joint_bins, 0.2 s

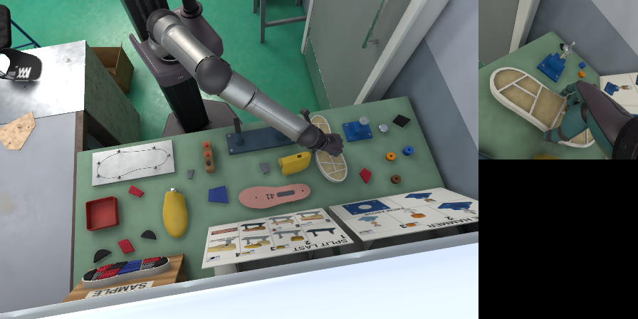R joints -1 73 33 64 1 27 -62, 650 291 887, 0 0 -100, 38 92 0, 56, tips 15 -1 124, 15 94 125, 6 44 70, -10 40 62, -21 39 56. Torso joints 780. Base. Camera 878 -188 1999, -32 15 -93, 56 83 -6

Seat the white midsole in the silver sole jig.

130 109 128 134 130 139 137 108 128 128 128 128 128 128 128 128 127 128 128 127 128 128 128 128 128 128 128
